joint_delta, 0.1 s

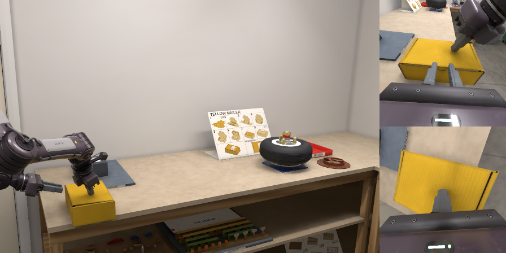R joints 28 37 -57 94 -48 -31 91, 460 -56 96, 24 41 -88, 34 -89 -32, 0. L joints -18 7 -65 88 64 -1 8, 347 -14 114, 94 -1 -34, -1 -100 0, 24. Torso joints 933. Base. Camera 194 -1441 664, 44 87 -22, 89 -45 1

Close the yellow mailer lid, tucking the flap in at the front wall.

R496496495487511503489500 L500500500499500501500500 B500500500
